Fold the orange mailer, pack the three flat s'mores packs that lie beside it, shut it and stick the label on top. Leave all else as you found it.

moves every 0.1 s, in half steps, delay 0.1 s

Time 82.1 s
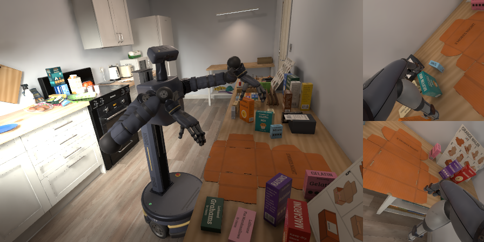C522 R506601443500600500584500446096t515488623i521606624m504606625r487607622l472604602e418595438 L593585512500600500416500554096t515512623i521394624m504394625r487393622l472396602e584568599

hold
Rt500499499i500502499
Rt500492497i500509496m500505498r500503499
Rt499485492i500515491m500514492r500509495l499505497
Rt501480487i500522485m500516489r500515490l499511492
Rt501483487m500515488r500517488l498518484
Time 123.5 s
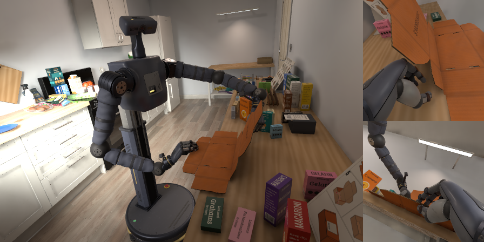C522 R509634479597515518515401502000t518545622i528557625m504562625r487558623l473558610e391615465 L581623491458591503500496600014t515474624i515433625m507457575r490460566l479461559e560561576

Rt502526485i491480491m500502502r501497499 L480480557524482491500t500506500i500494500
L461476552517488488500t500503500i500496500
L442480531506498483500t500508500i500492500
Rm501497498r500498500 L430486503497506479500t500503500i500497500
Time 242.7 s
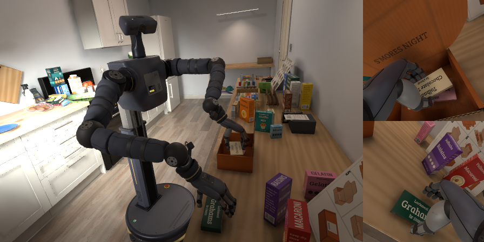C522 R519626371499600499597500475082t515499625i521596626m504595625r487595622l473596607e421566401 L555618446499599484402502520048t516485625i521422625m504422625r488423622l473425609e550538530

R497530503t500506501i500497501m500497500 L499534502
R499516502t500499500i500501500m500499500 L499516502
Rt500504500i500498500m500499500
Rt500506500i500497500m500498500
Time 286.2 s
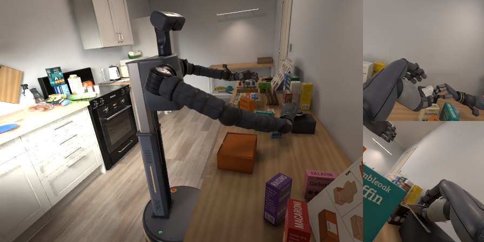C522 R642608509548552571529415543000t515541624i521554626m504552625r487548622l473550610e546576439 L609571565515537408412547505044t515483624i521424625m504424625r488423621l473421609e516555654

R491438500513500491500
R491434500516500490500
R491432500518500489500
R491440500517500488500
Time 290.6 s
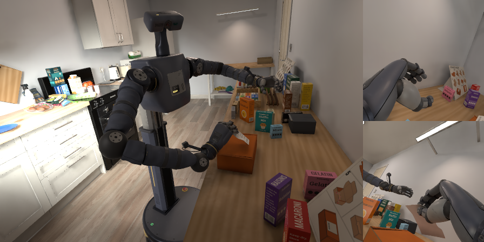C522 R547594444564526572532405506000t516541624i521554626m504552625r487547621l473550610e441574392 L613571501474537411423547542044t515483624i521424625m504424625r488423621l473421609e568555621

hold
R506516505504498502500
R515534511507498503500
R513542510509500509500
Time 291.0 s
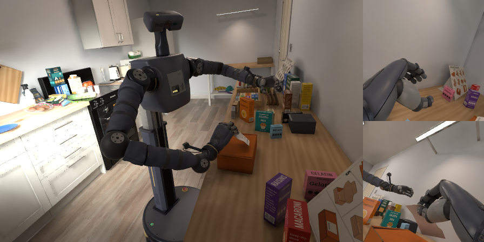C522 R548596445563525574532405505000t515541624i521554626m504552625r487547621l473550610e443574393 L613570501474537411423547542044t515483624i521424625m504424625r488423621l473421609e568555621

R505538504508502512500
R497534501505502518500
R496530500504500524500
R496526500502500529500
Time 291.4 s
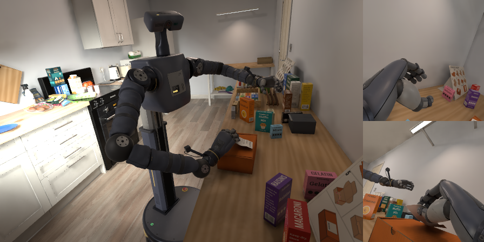C522 R549604446561528574543409500000t515541624i521554626m504552625r487547621l473550610e445578394 L613571501474537411423547542044t515483624i521424625m504424625r488423621l473421609e568555621

R497522501499498535500
R499518502494496537500
R501516503490494535500
R501512503492494527500
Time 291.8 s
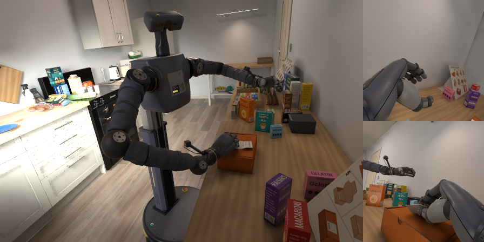C522 R548609446552542575561421501000t515541624i521554626m504552625r487547621l473550610e443573392 L614571501474537411423547542044t515483624i521424625m504424625r488423621l473421609e568555621

R500508500493496519500
R500506500
hold
hold
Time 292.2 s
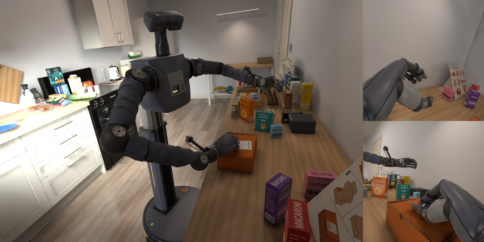C522 R548611446542552574572431507000t515540624i521554626m504551624r487549622l473550610e445568390 L613571501474537411423547542044t515483624i521424625m504424625r488423621l473421609e568555621

R501502503495502515500t501503499i500498499m501500500
R502502505490506531500t500501500i500499500m501500500r500499500
R502502505490508537500t500499500i500501500m500501500r500500499l500501500
R502506505490508537500r500499499
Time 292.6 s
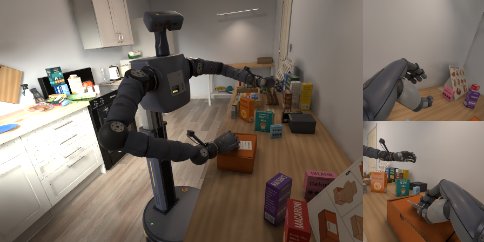C522 R548611447537561570581442508000t514539624i521553625m505552625r486552623l473550610e445564388 L613571501474537411423547542044t515483624i521424625m504424625r488423621l473421609e568555621

R501506507486508535500t501498500i500503500m499502500r501500499l500503500
R501508507484510535500t502500500i500501500m499500500r501496499l500501500
R501508507483510532500t502496500i500506500m500506500r501501498l500505500
R500510509481510531500t503496500i500504500m500505500r501502498l500509500
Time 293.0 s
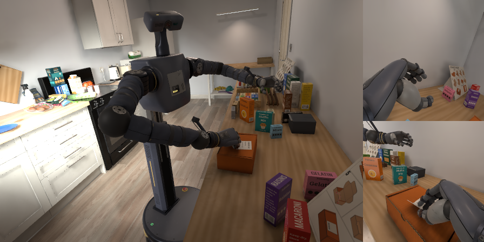C522 R549611447526574562592461507003t512537624i521555625m504553625r487556624l473552610e450551385 L613571501474537411423547542044t515483624i521424625m504424625r488423621l473421609e568555621

R498510510479510532500t504490499i500508500m500510500r500509497l500511500
R498508510477510531500t505494500i500503500m500504501r500506498
R497506507476510529500t506488500i500508500m500509501r500510498l500510500
R497504507474508528500t506491500i500504500m500505500
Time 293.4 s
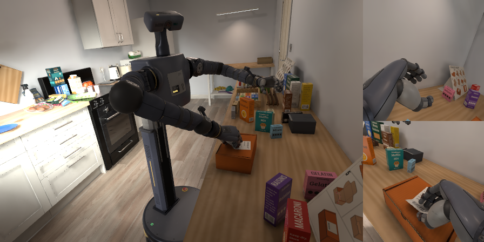C522 R548612448512588546599484504017t512530624i521562625m504562625r488563620l473563610e462533385 L613571501474537411423547542044t515483624i521424625m504424625r488423621l473421609e568555621

R494504508471508524500t506486500i500509500m500509500r499513501l500508500
R494502508471506520500t505490500i500503500m500505500r499508501e560446532
R493504510473506516500t504484499i500509500m500512501r499514500l499509500e546470523
R491504509473506512500t501491500i500505500m500511501r499510501l499506500e538486518
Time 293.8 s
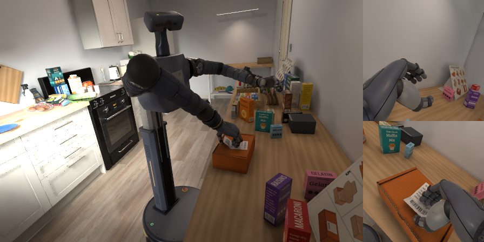C522 R547612449499597526600501500036t518518624i521570625m504568624r488573619l473572610e476518391 L614571501474537411423547542044t515483624i521424625m504424625r488423621l473421609e568555621

R490506508472504507500t497495501i500510500m500517501r500511502l500510500e532502512
R492506507474504504500t496500501i500507500m500517501r500504502l500507500e524514505
R496504505483504503500m500516501r500500501e518518504
R499504502490502502500i500504500
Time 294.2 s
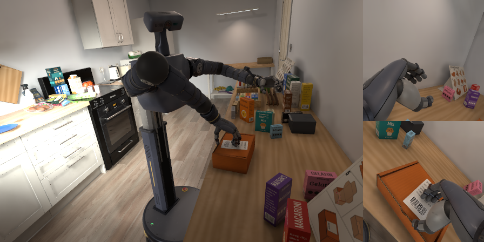C522 R545613450496600506600504495055t516511624i521579625m504582624r487584621l473583610e482517394 L613570501474537411423547542044t515483624i521424625m504424625r488423621l473421609e568555621

Rm500508502e506512501
R502506501t500501500m500505502
Rm500503502
Rm499502502
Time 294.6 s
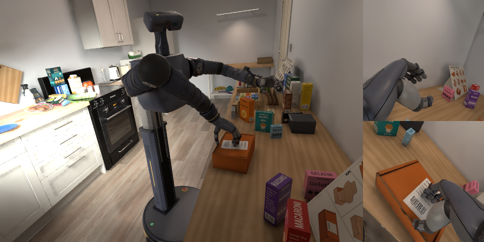C522 R544613450496600503600504494057t515512624i521582625m504586624r487582621l472583610e484518394 L613570501474537411423547542044t515483624i521424625m504424625r488423621l473421609e568555621

R504504502t500499500m499504502r500501500l500502500
R506490501m499503502e493502497
R514478498500500500500t500495500i500505500m500507501r500505500l500505499e491504496
R529482494499500497500t500495500m500502500
R539494492496500494500t500495500i500505500m500500499r500505500l500504499
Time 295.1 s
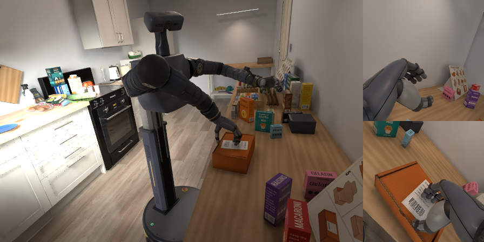C522 R546610449496600503600504494061t515511624i521583625m503589626r487584621l472586610e483519393 L614571501474537411423547542044t515483624i521424625m504424625r488423621l473421609e568555621

R540504494496502494500t500495500i500504500m500499499r500504500l500503500
R533512495498502495500
R517520497499500497500l500502500
R505522498
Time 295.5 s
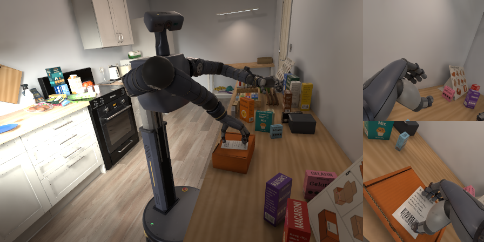C522 R553610448499600501600501493069t515505624i521589625m504590625r487589621l472591609e486521394 L614571501474537411423547542044t515483624i521424625m504424625r488423621l473421609e568555621

R500508500
R496492500500500500500
R495462497500500500500
R493432492500500496500t500497500i500504500m500503500r500504500l500504498e467446500
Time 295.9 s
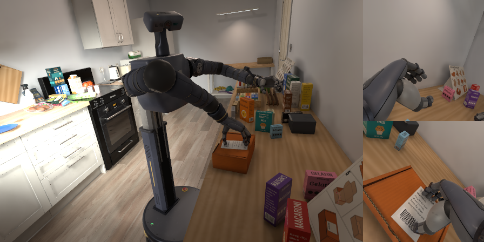C522 R554612448500600500600500494071t515504624i521590625m504590625r487590621l473591609e487523394 L613571501474537411423547542044t515483624i521424625m504424625r488423621l473421609e568555621

R478418481500500487500e435450488
R463416470498500481500t500497500m500503500e405466476
R456416462497500477500t500495500i500504500m500505500r500504500l499506498
R455422459500500476500t500496500i500503500m500503500e375510476
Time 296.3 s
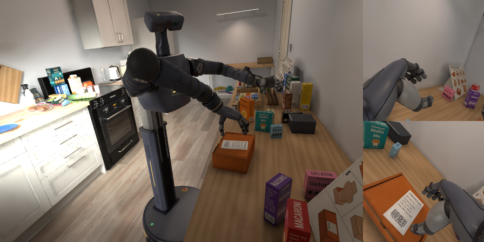C522 R552598445507600500600493493076t515502624i521593625m504592625r487593621l473591608e473513392 L614571501474537411423547542044t515483624i521424625m504424625r488423621l473421609e568555621

R464438468500500480500t500496500i500504500m500504500r500504500l499506497e392520481
R477458478500500487500
R489480491
hold
